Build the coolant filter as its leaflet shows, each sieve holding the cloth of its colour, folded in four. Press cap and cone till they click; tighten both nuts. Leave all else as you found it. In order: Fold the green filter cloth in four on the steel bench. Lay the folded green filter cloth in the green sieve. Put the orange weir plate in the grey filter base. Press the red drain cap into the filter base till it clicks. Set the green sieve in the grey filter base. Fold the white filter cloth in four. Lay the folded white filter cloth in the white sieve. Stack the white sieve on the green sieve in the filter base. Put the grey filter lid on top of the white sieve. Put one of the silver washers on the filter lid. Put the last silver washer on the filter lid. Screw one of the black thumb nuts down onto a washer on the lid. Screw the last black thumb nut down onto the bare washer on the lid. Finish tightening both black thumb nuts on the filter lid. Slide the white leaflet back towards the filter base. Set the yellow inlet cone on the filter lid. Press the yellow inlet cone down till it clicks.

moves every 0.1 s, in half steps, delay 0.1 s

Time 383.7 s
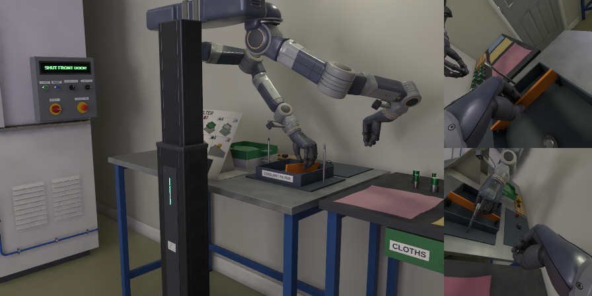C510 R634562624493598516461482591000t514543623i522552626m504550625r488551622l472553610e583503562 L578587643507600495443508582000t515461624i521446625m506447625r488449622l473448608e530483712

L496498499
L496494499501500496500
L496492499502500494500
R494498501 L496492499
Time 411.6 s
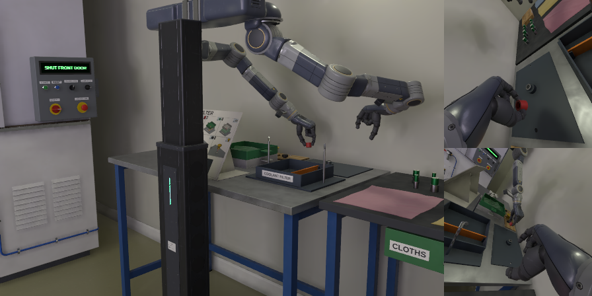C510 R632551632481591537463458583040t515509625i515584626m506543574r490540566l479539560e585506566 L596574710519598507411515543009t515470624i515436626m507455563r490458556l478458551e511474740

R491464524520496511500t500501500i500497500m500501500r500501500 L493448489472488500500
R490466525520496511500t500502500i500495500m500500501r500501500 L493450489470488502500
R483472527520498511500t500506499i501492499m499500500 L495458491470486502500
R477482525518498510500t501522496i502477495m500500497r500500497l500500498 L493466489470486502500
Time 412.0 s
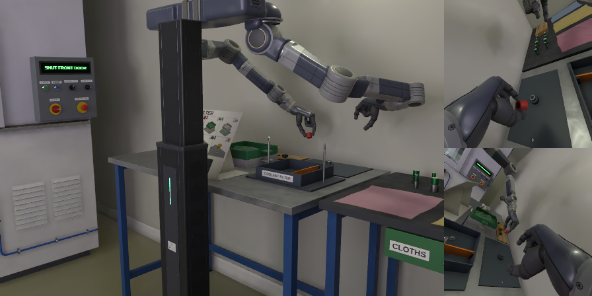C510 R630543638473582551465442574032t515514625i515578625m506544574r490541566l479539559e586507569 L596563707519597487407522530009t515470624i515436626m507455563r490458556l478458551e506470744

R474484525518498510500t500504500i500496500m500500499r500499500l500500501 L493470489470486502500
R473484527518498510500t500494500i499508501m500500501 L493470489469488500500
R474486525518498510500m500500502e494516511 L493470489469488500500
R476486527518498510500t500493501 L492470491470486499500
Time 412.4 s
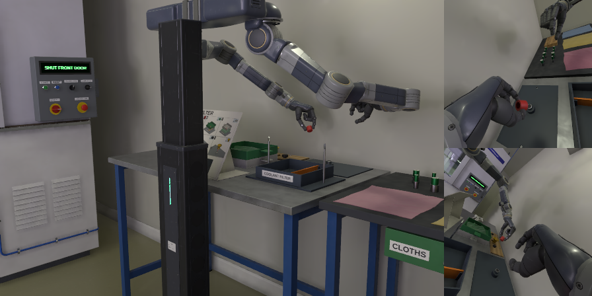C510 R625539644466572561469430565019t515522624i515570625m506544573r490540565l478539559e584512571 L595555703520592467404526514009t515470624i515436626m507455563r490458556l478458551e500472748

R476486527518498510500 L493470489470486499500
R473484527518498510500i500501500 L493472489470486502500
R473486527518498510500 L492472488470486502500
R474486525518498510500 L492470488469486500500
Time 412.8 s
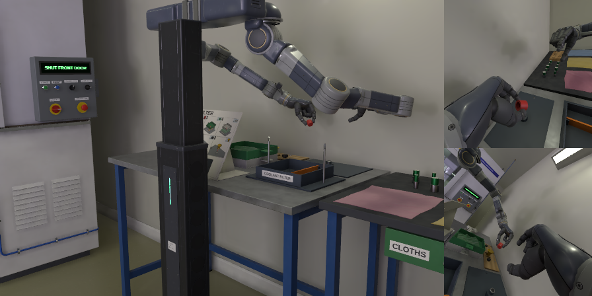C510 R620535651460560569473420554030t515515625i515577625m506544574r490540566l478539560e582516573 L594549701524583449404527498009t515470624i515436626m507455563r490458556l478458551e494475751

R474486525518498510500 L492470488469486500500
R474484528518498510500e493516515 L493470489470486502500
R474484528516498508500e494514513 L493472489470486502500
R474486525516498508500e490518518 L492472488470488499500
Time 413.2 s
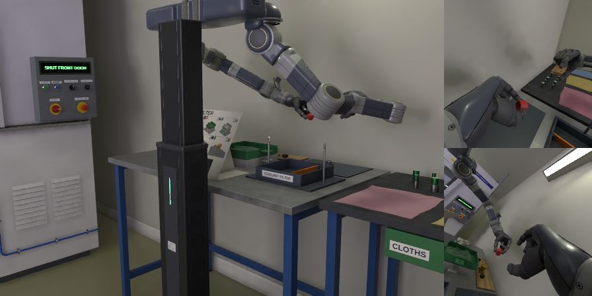C510 R615532657455547576479412542030t515515625i515577625m506544574r490540566l478539560e579521577 L593542697530570435405523481009t515470624i515436626m507455563r490458556l478458551e488480753

R474486525518498510500e489520520 L490472487470488499500
R474486528518498510500 L492472488469486500500
R474486528518498510500 L493472487470486502500
R473486527518498510500e481528533 L493472487470486502500
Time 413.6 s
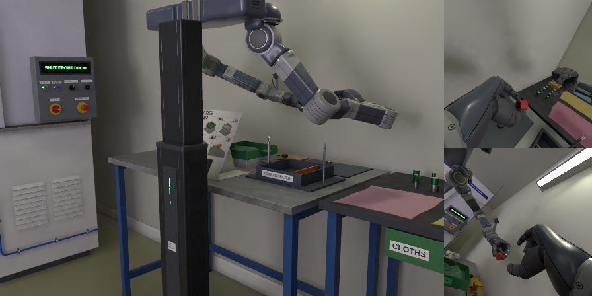C510 R610529663451533581485406529030t515515625i515577625m506544574r490540566l478539560e577525580 L593535694537553424407517467009t515470624i515436626m507455563r490458556l478458551e482487753

R473486527518498510500e479528535 L491472485469486500500
R474486528518498510500e481524533 L490472487470486499500
R474486528518498510500e482522535 L491472485472486500500
R474488525516498508500e483516530 L493474487472488500500
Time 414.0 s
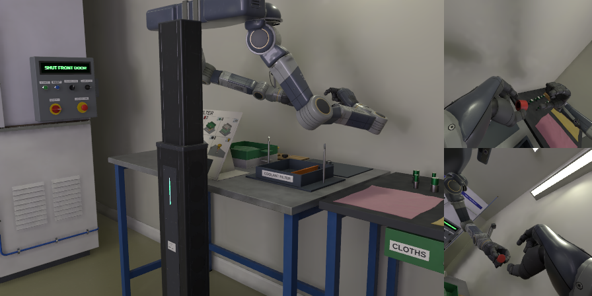C510 R605525669448518583491402516030t515515625i515577625m506544574r490540566l478539560e572531587 L592529691545535418411507454009t515470624i515436626m507455563r490458556l478458551e476497752

R484492513509500505500 L495484491482492500500
R495496503
L498498499
hold
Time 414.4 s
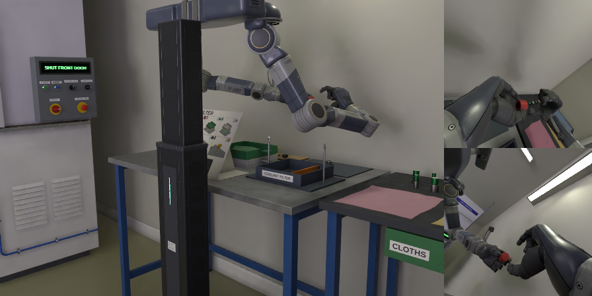C510 R602523673447510584495400508030t515515625i515577625m506544574r490540566l478539560e570533591 L591525689550524417414500448009t515470624i515436626m507455563r490458556l478458551e472504749

hold
hold
R488500511
R481500520498500499500
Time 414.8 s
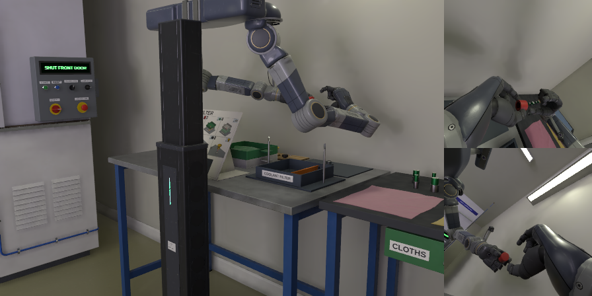C510 R602523673447510584495400509030t515515625i515577625m506544574r490540566l478539560e570533591 L591525689550524417414500448009t515470624i515436626m507455563r490458556l478458551e473504749

R477500525
R479500526497498497500
R480502525
R481500523497500497500
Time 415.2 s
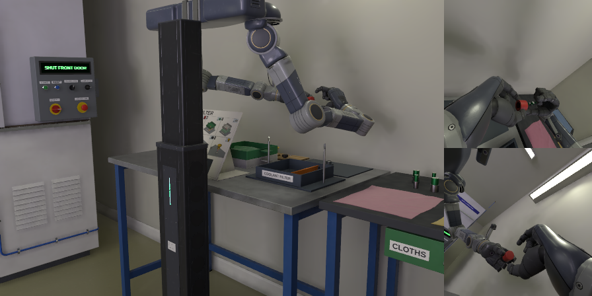C510 R597524680446512583494401510030t515515625i515577625m506544574r490540566l478539560e569534593 L591525689550524417414500448009t515470624i515436626m507455563r490458556l478458551e473504749

R485500519
R487500513
R490500510
R490500510
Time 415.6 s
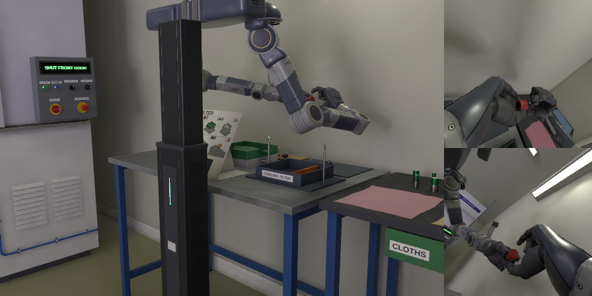C510 R595524683446513583493401511030t515515625i515577625m506544574r490540566l478539560e568535594 L591525689550524417414500448009t515470624i515436626m507455563r490458556l478458551e473504749

R490500510
R490500510
hold
hold
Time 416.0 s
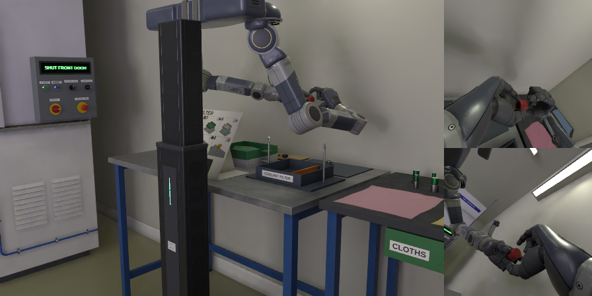C510 R594525685446513583493401511030t515515625i515577625m506544574r490540566l478539560e567535594 L591525689550524417414500448009t515470624i515436626m507455563r490458556l478458551e473504749

hold
hold
hold
R498500499
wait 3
Rt500506499i500496500
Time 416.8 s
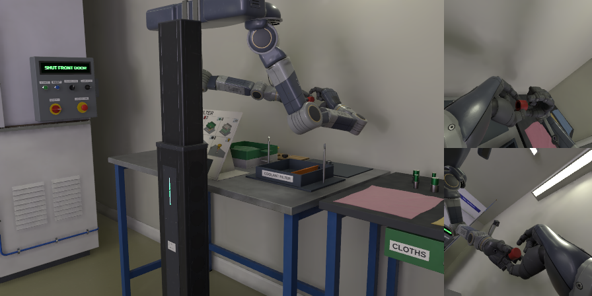C510 R594525685447513583494401511030t515515625i515577625m506544574r490540566l478539560e567535595 L591525689550524417414500448009t515470624i515436626m507455563r490458556l478458551e473504749

hold
Ri500496500
Rt500504500i500496500
Ri500496500
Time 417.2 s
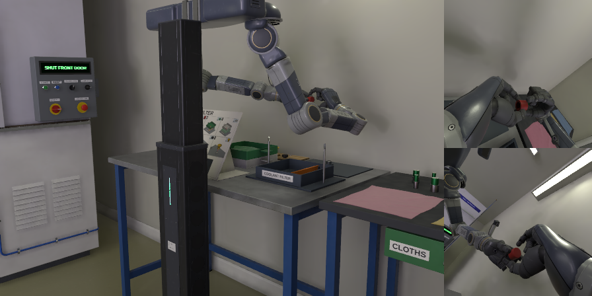C510 R594525685447513583493401511022t515521624i515573625m506544574r490540566l478539560e567535595 L591525689550524417414500448009t515470624i515436626m507455563r490458556l478458551e473504749

Rt500503500i500496500
Rt500503500i500496500
Rt500503500i500496500
Rt500503500i500496500
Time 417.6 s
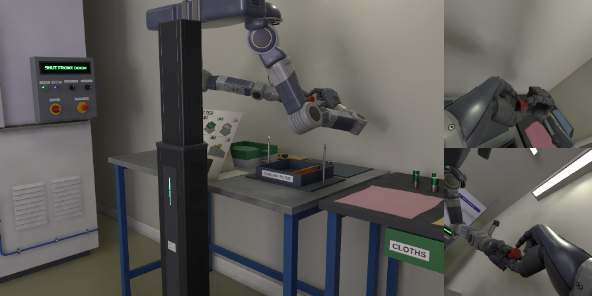C510 R594525685447513583493401511017t515524624i515569625m506544574r490540566l478539560e567535595 L591525689550524417414500448009t515470624i515436626m507455563r490458556l478458551e473504749

Rt500503500i500496500
Rt500504500i500496500
Ri500496500
Rt499504500i499500500
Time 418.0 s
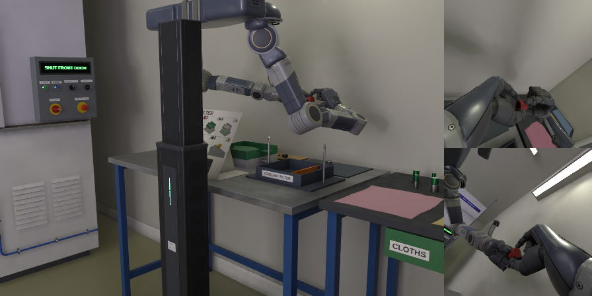C510 R594525685447513583494401511011t515528624i515565626m506544574r490540566l478539560e567535595 L591525690550524417414500448009t515470624i515436626m507455563r490458556l478458551e473504749

Rt500503499i500496499
Rt500509498i501490497m500500498r500501498l501500498
Rt501514496i503483495m500500497r500500497
Rt501515495i503483494m500500497l501500497
Rt502516495i503483495m500500497r500500497
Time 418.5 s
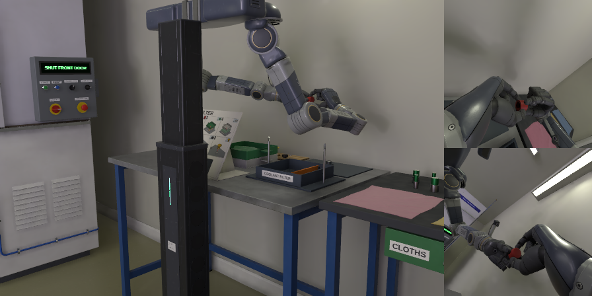C510 R594525685447513583494401511009t515529624i516564625m506544572r490540564l479540558e567535595 L591525689550524417414500448009t515470624i515436626m507455563r490458556l478458551e473504749

Rm500500497r500500497l501500498 Lt503487496i502514495r500499500
Rt501516495m500500497r500500497l500500498
Rm500500497r500500497l500500498
Lt501493498i501507498
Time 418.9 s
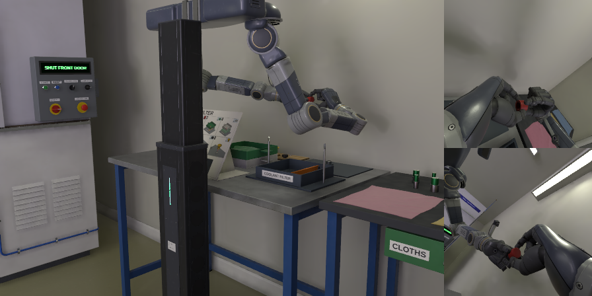C510 R594525685447513583494401511009t516530624i516564625m506544568r490540560l479540555e567535595 L591525689550524417414500448010t515471624i515437625m507455563r490457556l478458551e473504749

Ri502483494m500500497r500501497l500501498 Lt500499500i500499500r500501500
Lt500501500i500498500
Rm500500497l500501498 Lt500502500i500497500
Lt500503500i500497500
Rt502516495m500501498r499501499l500501498 Lt500508500i500492500m500501503r500501502l500501501
